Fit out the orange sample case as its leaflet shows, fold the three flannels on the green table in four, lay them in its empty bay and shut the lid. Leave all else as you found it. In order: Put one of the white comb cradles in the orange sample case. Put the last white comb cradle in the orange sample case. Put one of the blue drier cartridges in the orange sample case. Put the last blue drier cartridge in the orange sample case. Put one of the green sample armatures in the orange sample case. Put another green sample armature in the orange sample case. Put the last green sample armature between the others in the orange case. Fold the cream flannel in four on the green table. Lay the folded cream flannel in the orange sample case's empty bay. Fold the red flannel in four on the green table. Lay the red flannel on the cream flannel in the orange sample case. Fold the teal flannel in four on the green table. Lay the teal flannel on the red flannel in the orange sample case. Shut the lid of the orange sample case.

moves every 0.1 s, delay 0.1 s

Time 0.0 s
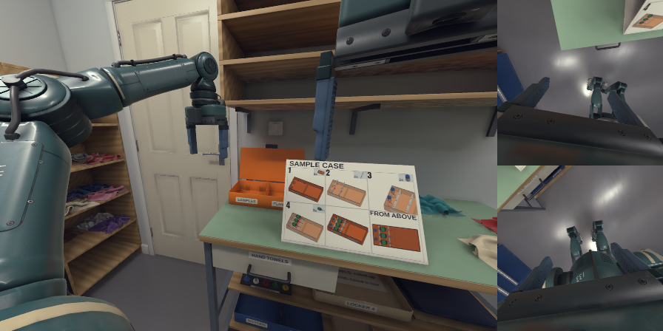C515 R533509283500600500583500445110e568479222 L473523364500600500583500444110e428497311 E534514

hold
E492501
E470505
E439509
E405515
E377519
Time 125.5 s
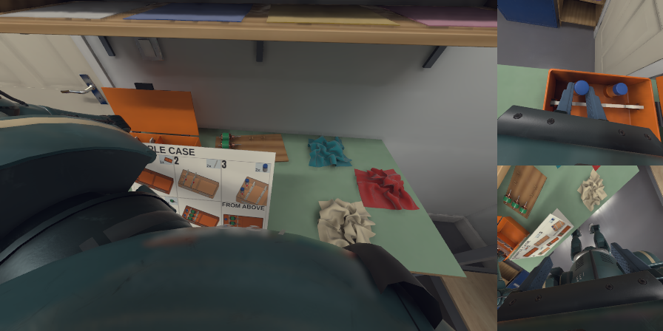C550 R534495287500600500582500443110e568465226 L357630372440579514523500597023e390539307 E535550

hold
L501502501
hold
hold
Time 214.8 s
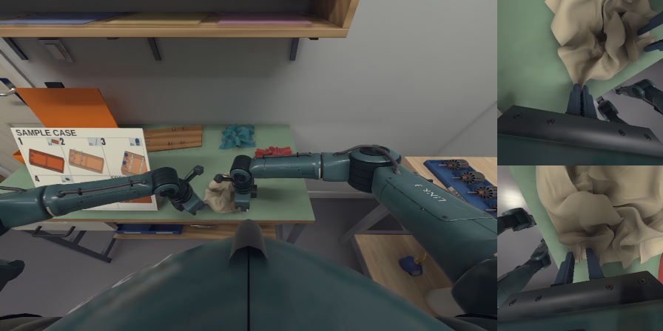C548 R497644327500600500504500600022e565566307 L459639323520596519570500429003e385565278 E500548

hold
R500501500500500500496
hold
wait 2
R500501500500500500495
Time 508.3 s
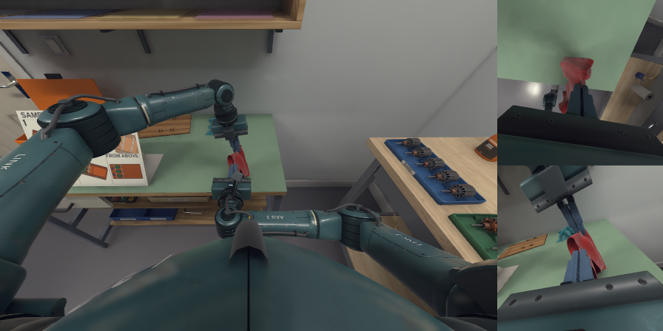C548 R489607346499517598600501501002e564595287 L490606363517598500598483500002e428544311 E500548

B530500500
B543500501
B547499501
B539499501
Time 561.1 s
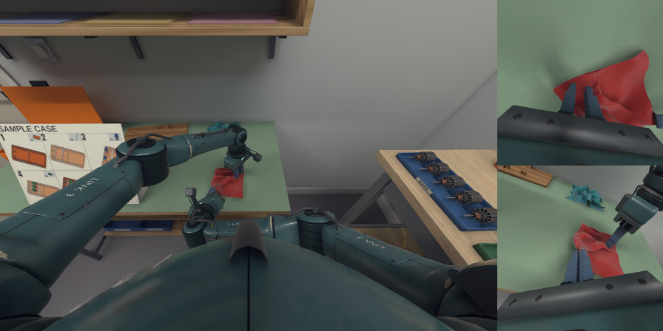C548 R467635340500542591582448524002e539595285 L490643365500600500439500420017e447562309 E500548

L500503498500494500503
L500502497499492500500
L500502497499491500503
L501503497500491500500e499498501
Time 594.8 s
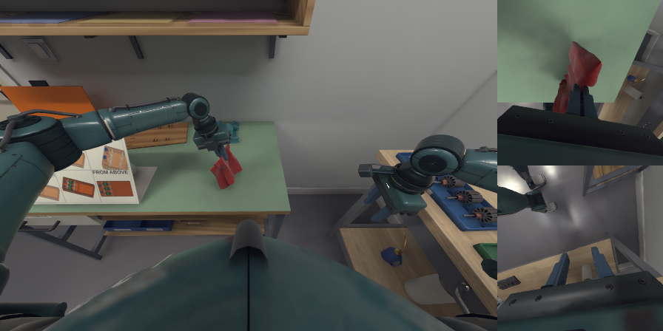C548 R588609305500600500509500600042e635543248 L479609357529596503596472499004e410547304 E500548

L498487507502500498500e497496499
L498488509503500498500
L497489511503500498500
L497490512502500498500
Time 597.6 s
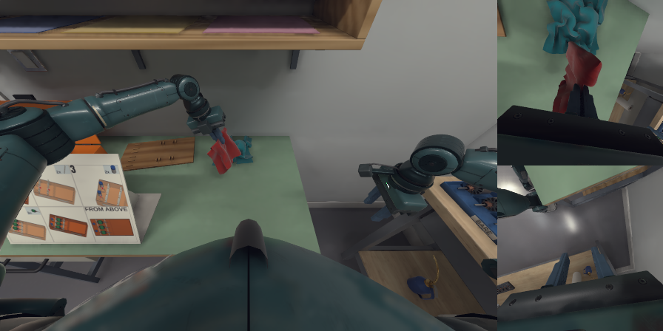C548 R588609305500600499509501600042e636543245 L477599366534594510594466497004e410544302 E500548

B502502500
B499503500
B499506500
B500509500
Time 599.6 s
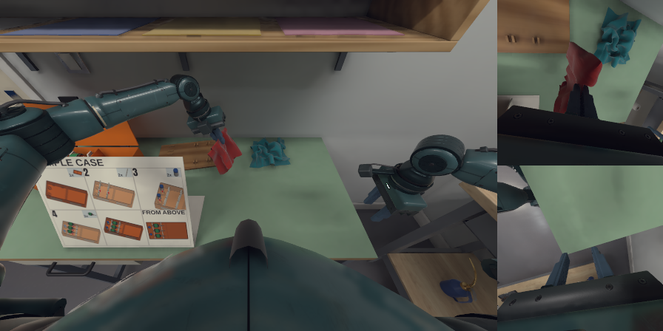C548 R588609305500600500509500600042e635543248 L477599366534594510594467497004e409544305 E500548

B500541500
B500542500
B500542500
B500542500
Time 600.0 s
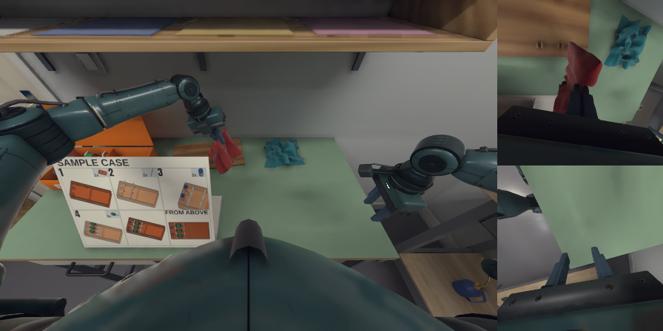C548 R588609305500600500509500600042e635543248 L477599366534594510594467497004e409544305 E500548

B500542500
B500542500
B500541501
B500541501
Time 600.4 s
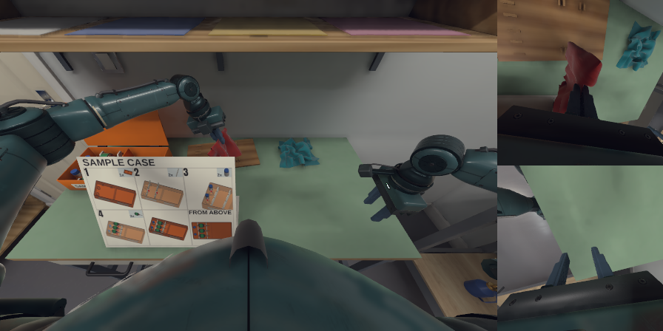C548 R588609305500600500509500600042e635543248 L477599366533594510594467497004e409544305 E500548

B500538500
B500537500
B500536500
B500536500
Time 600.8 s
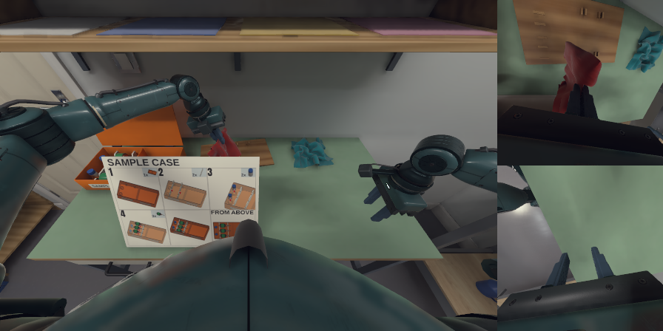C548 R588609305500600500509500600042e636543247 L477599366533594510594467497004e411544305 E500548

B500534500
B500532500
B500530500
B500527500
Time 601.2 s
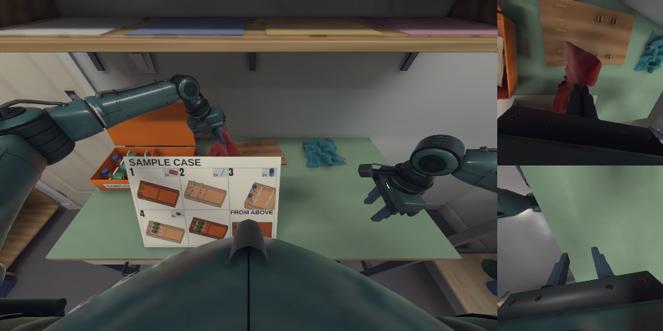C548 R588609305500600500509500600042e636543248 L477599366534594510594467497004e411544304 E500548

B500526500
B500523500
B500521500
B500518500
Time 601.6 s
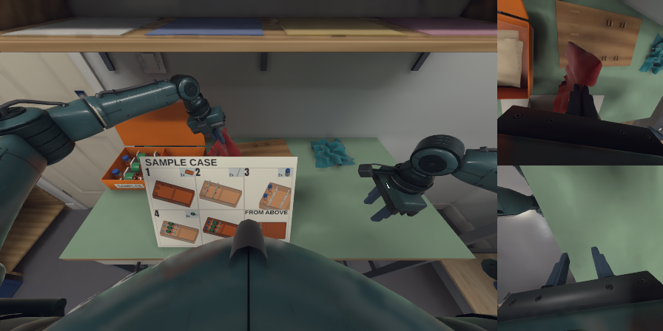C548 R588609305500600500509500600042e635543248 L477599366534594510594467497004e409544305 E500548

B500516500
B500513500
B500510500
B500508500
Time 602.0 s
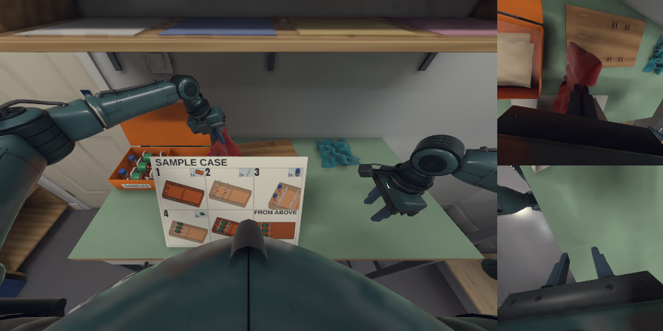C548 R588609305500600500509500600042e635543248 L477599366534594510594467497004e409544305 E500548

B500505500
hold
hold
hold
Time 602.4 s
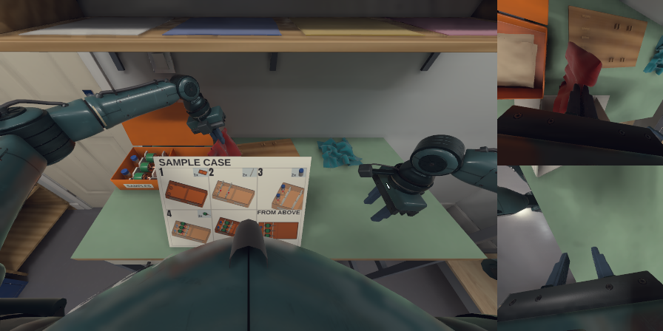C548 R588609305500600500509500600042e635543248 L477599366534594510594467497004e409544305 E500548

hold
hold
hold
hold
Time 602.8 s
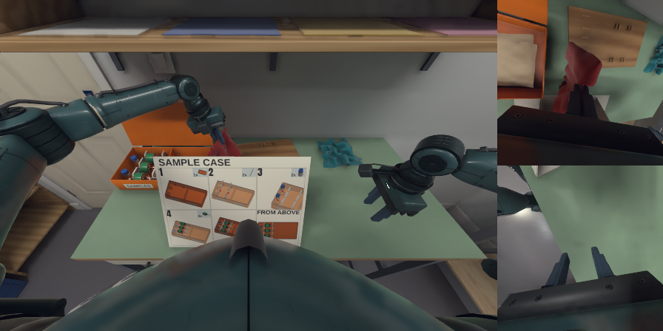C548 R588609305500600500509500600042e635543248 L477599366534594510594467497004e409544305 E500548

hold
hold
hold
hold
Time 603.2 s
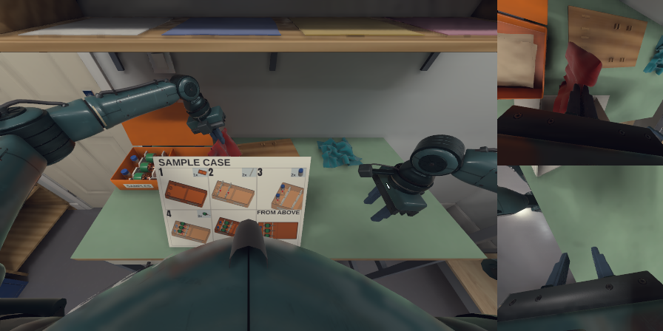C548 R588609305500600500509500600042e635543247 L477599366534594510594467497004e409544305 E500548

hold
hold
L495505501498498500500
L491510502496496499500
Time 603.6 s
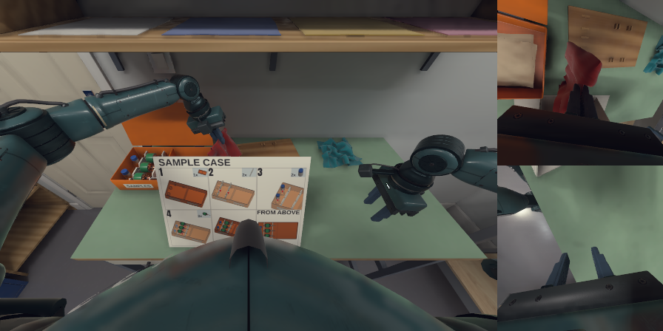C548 R588609305500600500509500600042e635543248 L476599367533594510594467498004e409544305 E500548

L488513502496495499500
L488512502496496499500
L488512502496496500500
L488512502496495500500
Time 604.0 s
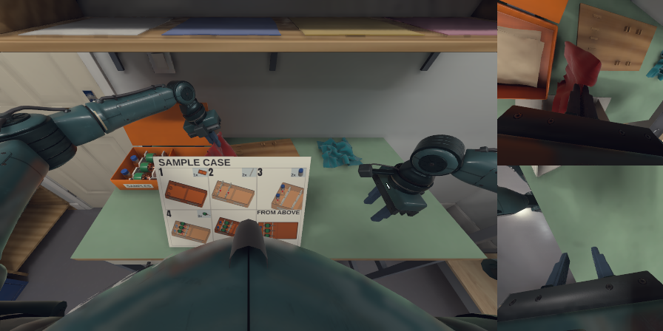C548 R588609305500600500509500600042e635543248 L471605368534594506594466506004e409547304 E500548

L487512501496496500500
L485511500497497501500
L483510500497498501500
L483510500498499501500
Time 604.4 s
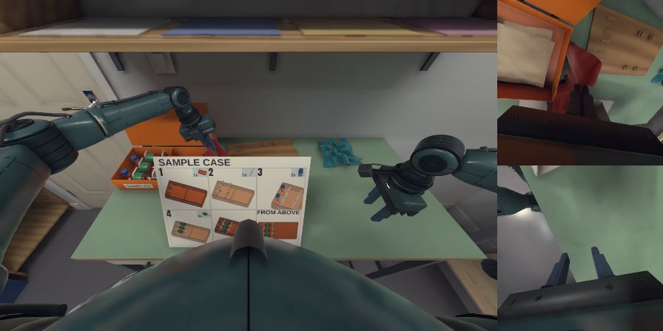C548 R588609305500600500509500600042e635543247 L466609368533594504594467512004e408549303 E500548

L484510500498499501500
L483510500498498501500
L483510500497498501500
L483511500497498502500
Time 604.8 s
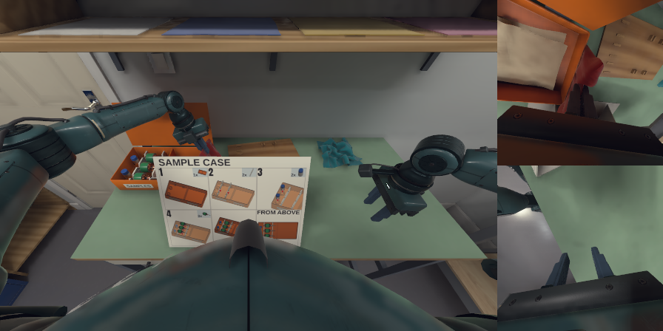C548 R588609305500600500509500600042e635543248 L458614368532595501594469515004e406551302 E500548

L485512500
L486513500500500502500
L485514500500501503500
L485515500500501503500e499501499
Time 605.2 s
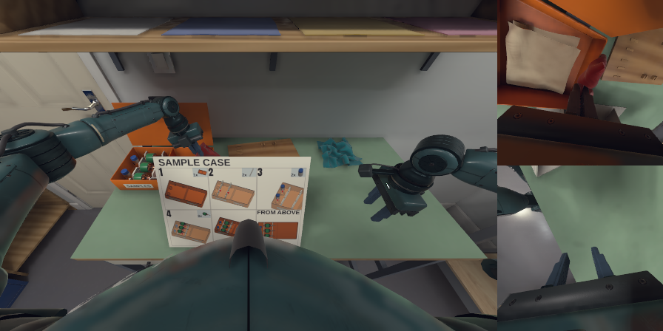C548 R588609305500600500509500600042e635543248 L452619368529596499595472516004e406553301 E500548

L485515500500500503500
L486514500501500502500
L491509500
L496503501500500501500
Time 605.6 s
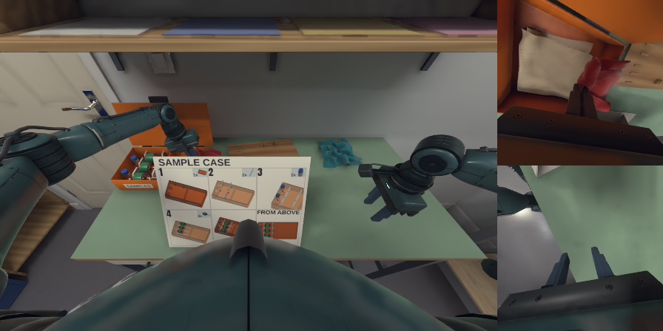C548 R588609305500600500509500600042e635543248 L447624368526596500595474515004e405554300 E500548

hold
hold
hold
hold
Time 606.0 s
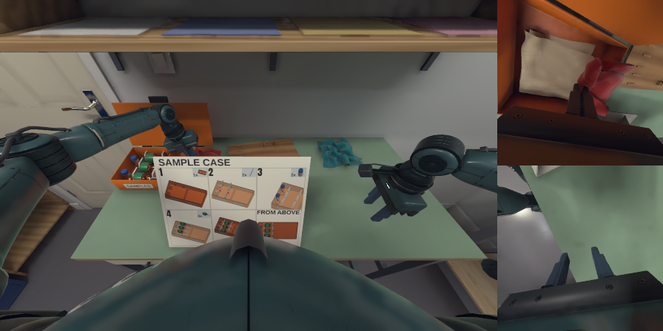C548 R588609305500600500509500600042e635543248 L446624368525597500596475515004e405554301 E500548

hold
hold
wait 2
L496505500500501500500
L492509500500501501500
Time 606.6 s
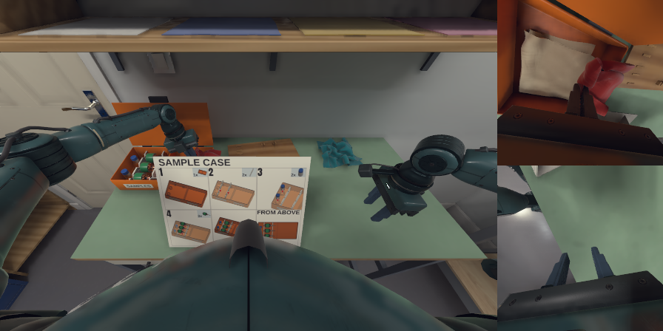C548 R588609305500600500509500600042e635543248 L446625368525597500596475515004e405554301 E500548

L489512499500501502500
L489511500501501502500
L489511500501501502500
L490511500500502502500
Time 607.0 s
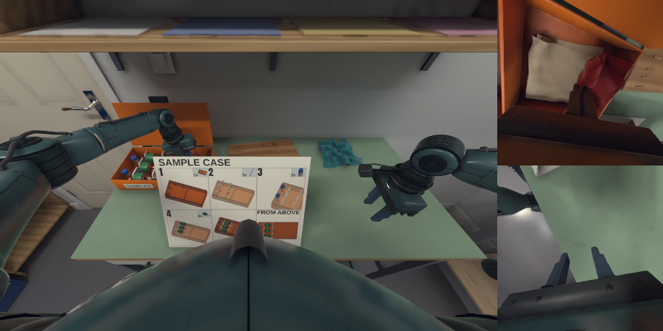C548 R588609305500600500509500600042e635543248 L442629368523597500596477513004e405556300 E500548

L490511500500502502500
L490511500500501502500
L490509500501501502500
L490507500
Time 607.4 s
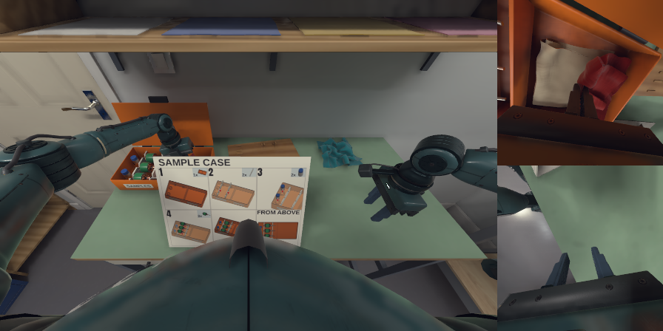C548 R588609305500600500509500600042e635543247 L438634368520598500597480511004e405558300 E500548

L490506500500502502500
L490506500
L491506500500501502500
L491506500501502502500
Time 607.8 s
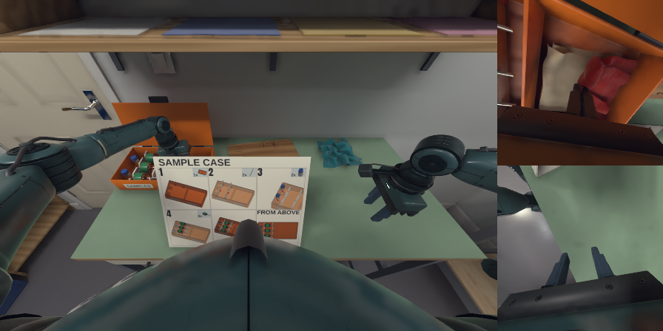C548 R588609305500600500509500600042e635543247 L434636368518598500598482509004e406559300 E500548

L489505500501502502500
L487504500500502502500
L486503500500502503500
L488503500500502503500
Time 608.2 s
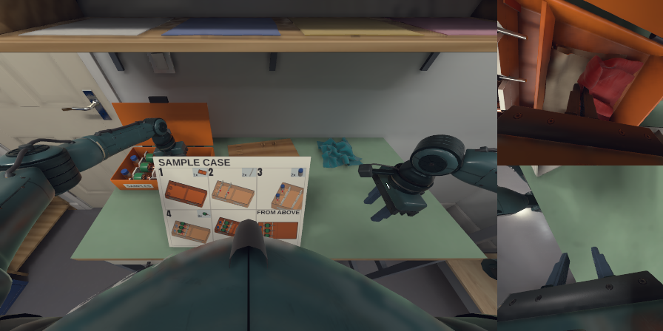C548 R588609305500600500509500600042e635543248 L429638369516599500599484505004e405559299 E500548

L492503500
hold
hold
hold
L502502499
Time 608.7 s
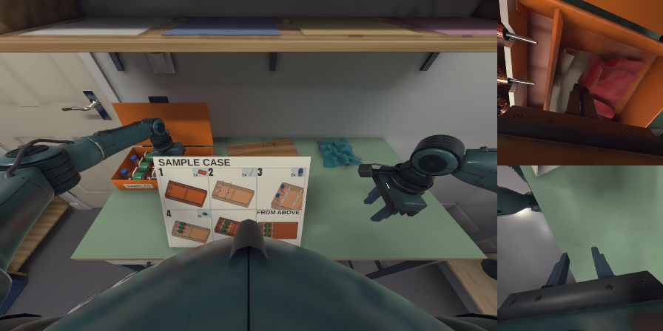C548 R588609305500600500509500600042e635543248 L427638369515599500599485504004e405559299 E500548

L504503499500500501500
L506503499
L508503499
L506503499499501501500
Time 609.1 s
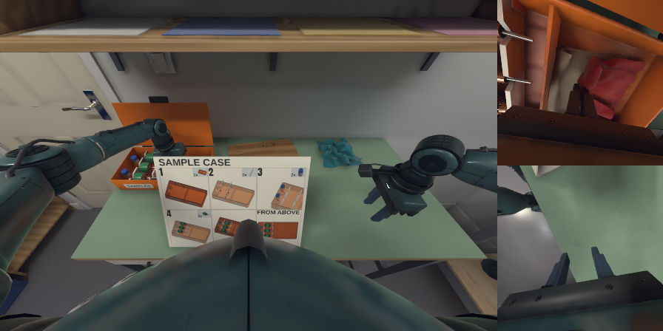C548 R588609305500600500509500600042e635543248 L428638368514599500599486505004e405559299 E500548

hold
hold
L502502500500500500500
L502502500500500500515
L502500500500500499500
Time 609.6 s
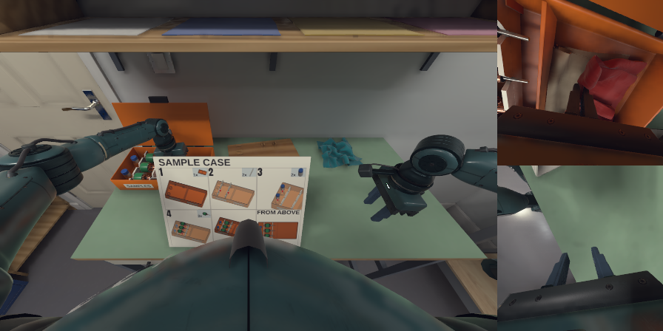C548 R588609305500600500509500600042e635543248 L429638368513599500599487504004e406559300 E500548

L500497500
L495491501500500500500
L491488501500500502500e495489500
L490486501500501504500
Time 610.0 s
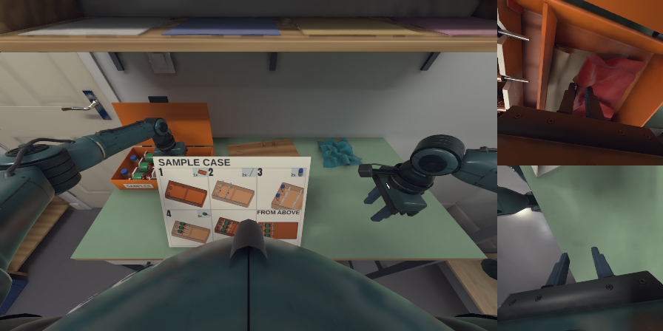C548 R588609305500600500509500600042e635543247 L429637368514599500599486504019e405559299 E500548

L494484500500502504500
L502484500500502502500
L508484500501502500503
L510485500
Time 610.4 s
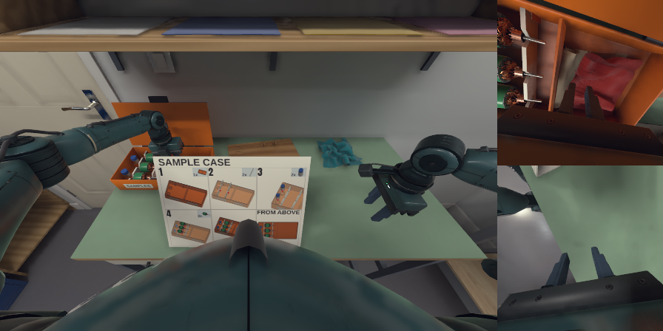C548 R588609305500600500509500600042e635543248 L427630368509600500600491502019e402553299 E500548

L510484500500501499500
L511484500500501499500
L510486500500502499500
L509487500500501499500
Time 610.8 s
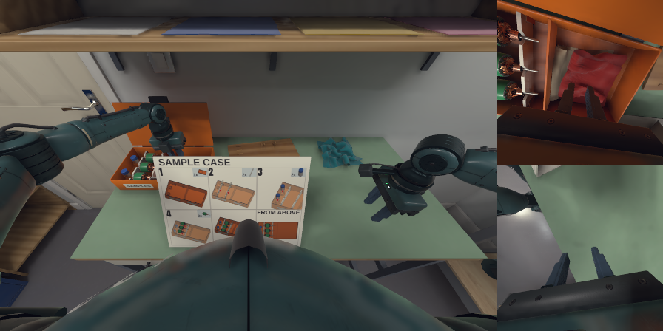C548 R588609305500600500509500600042e635543247 L431624368510599500599490500022e402551299 E500548

L509488500500500499504
L508488500500500498500
L508488500500500498506
L508488499500500498500
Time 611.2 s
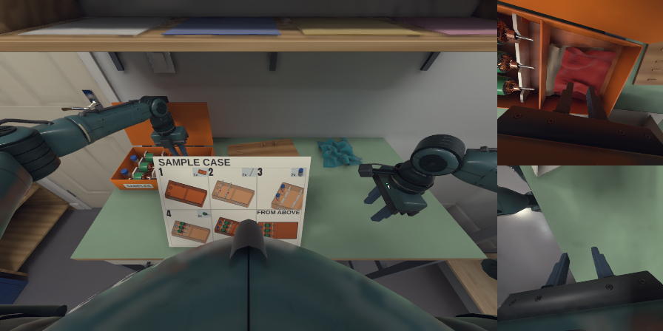C548 R588609305500600500509500600042e635543247 L435618368513599500599487499028e401549299 E500548

L507489499
L504494500
hold
L500501500
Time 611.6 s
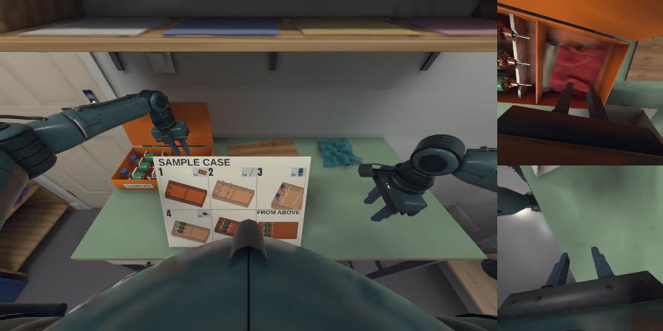C548 R588609305500600500509500600042e635543248 L437614368514599500599486499028e401548300 E500548

hold
L500501500500502500503
L501506499502508500500
L502510499504514499503
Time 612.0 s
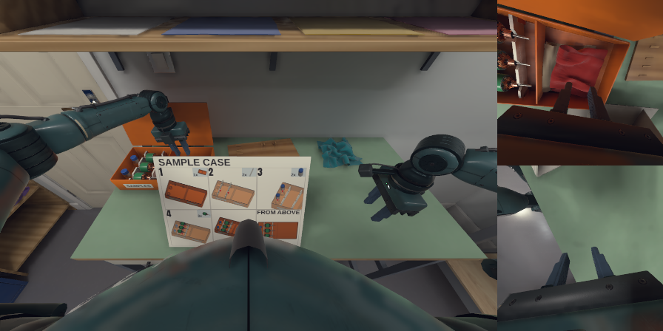C548 R588609305500600500509500600042e635543247 L437615368514599501599486494031e401548300 E500548

L503512499505516499500e497502498
L502511499505516500503
L503511499505517500500
L502512499505517500503
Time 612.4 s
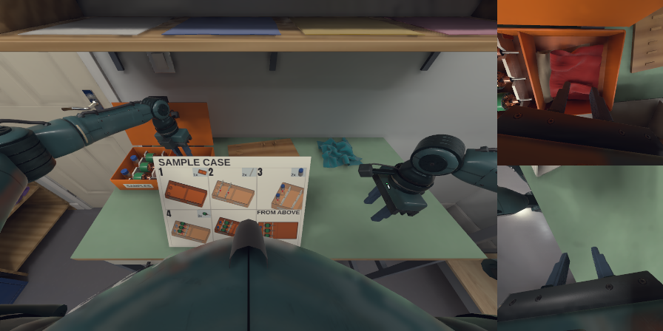C548 R588609305500600500509500600042e635543247 L438620367515599504595487470037e400550298 E500548

L502512499505517500500
L502512499505516500503
L503511499505516500500
L503512498505516500504
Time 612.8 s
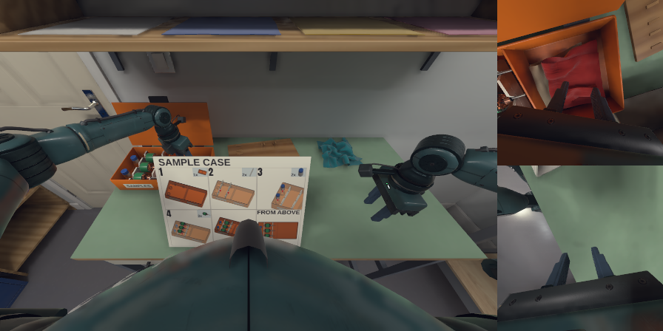C548 R588609305500600500509500600042e635543247 L440625367516598508585490448043e399552297 E500548

L503511499505516500500
L503511499504516500503
L503512499504517500500
L503512499505516499503
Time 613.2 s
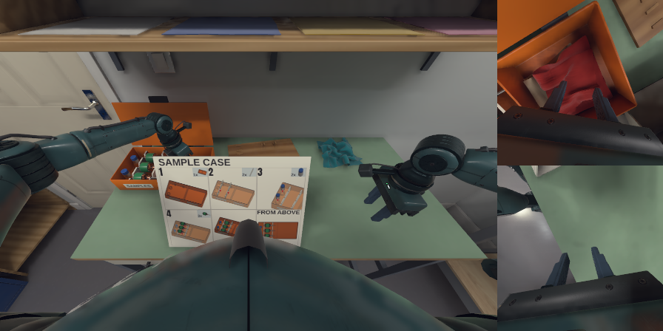C548 R588609305500600500509500600042e635543247 L441630366518598510570494429050e399555296 E500548

L503512498505516499500
L502510498504514500500
L501505500503509500500
L500502500501503500500
